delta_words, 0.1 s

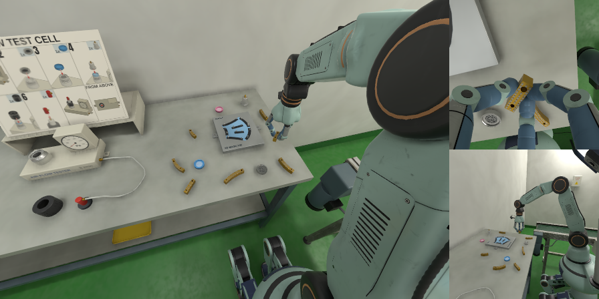R 205 466 435, 0 100 0, 87 0 -50, 7, tips 0 -16 147, 6 8 144, -6 8 143. Base. Head -14 52. Camera 1364, 0 79 62, 100 0 0

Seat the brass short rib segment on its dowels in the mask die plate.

R left 22 up 7 away 12 ccw 21 close 7t500515492i490491493m510491493 E499499
